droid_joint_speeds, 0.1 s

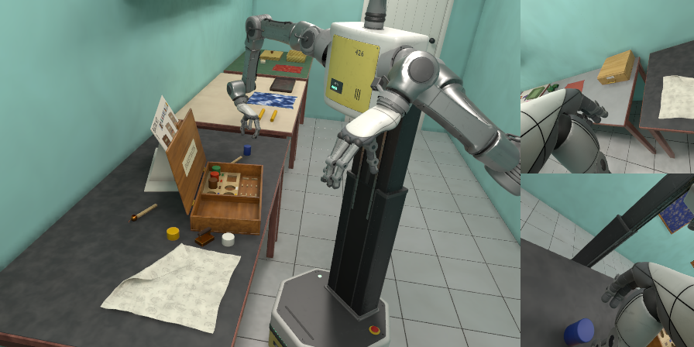R joints 18 94 -114 77 4 61 -25, 126 -632 107, 17 14 -98, -34 94 7, 54, tips 13 16 134, 25 86 136, 7 86 135, -11 44 71. L joints 11 70 14 134 66 -93 39, 504 447 486, 0 0 -100, -100 0 0, 104, tips 9 10 133, 25 -112 135, 7 -113 135, -11 -113 131. Torso joints 921. Base. Camera 1078 996 868, -48 -75 -46, -86 51 6

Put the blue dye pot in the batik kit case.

[-0.02, -0.10, 0.01, -0.09, 0.04, -0.01, 0.00, 0.48, 0.000, 0.000, 0.000, 0.000, 0.000, 0.000, 0.000, 0.000, 0.000, 0.000, 0.000, 0.000, 0.00, 0.00, 0.00, 0.00, 0.00, 0.00, 0.00, 0.00, 0.000, 0.000, 0.000, 0.000, 0.000, 0.000, 0.000, 0.000, 0.000, 0.000, 0.000, 0.000, -0.001, 0.000, 0.000, 0.00]
